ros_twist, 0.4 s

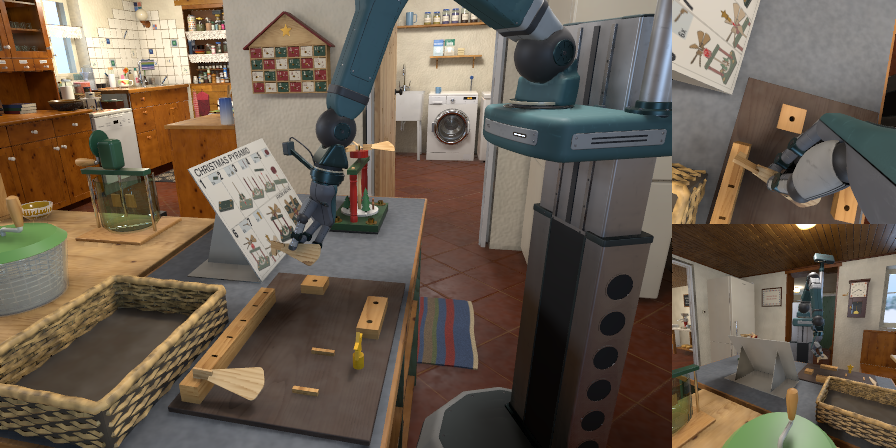R 592 94 141, 63 41 -66, -46 -49 -74, 0, tips 15 41 124, 22 52 126, 3 54 125. Base. Camera 630 925 479, -13 -93 -34, -99 15 -3

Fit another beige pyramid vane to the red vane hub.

twist: {linear: {x: -0.098, y: -0.196, z: 0.063}, angular: {x: 0.01, y: 0.02, z: -0.41}}
gripper: {position: 0.000}
thumb: {thumb_x: 0.000, thumb_y: 0.000, thumb_z: 0.000}
index: {index_x: 0.000, index_y: 0.000, index_z: 0.000}
middle: {middle_x: 0.000, middle_y: 0.000, middle_z: 0.000}
cmd_vel: {linear: {x: 0.000, y: 0.000}, angular: {z: 0.000}}
